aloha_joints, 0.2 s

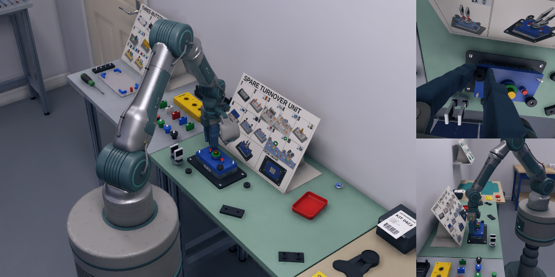R joints -13 39 108 -1 33 -146, 546 116 932, 0 -1 -100, -35 -94 1, 23. Torso joints 260. Base. Camera -745 -1081 2218, 59 56 -58, 68 -74 -2
[-0.224, 0.687, 1.877, -0.012, 0.577, -2.547, 0.26, 0.260, 0.000, 0.000, 0.000]

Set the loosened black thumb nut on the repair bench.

[-0.224, 0.676, 1.877, -0.004, 0.590, -2.539, 0.00, 0.260, 0.000, 0.000, 0.000]
